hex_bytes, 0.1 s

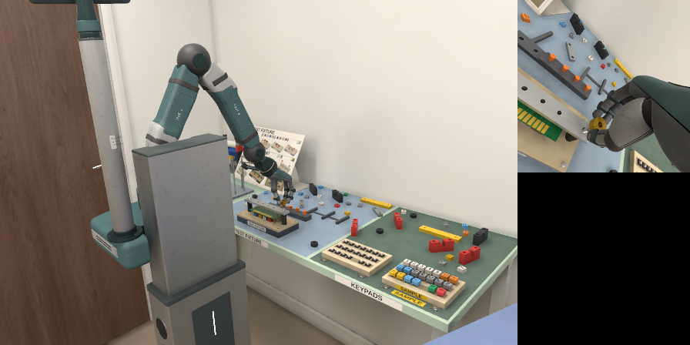R 59 531 1351, 5 100 -6, 81 0 59, 18, tips 16 29 124, 24 61 126, 6 63 126. Base. Camera 1518, -2 30 96, 100 6 0

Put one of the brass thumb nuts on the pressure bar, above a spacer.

800800800800800800F8E800800800800800800800800800800800800
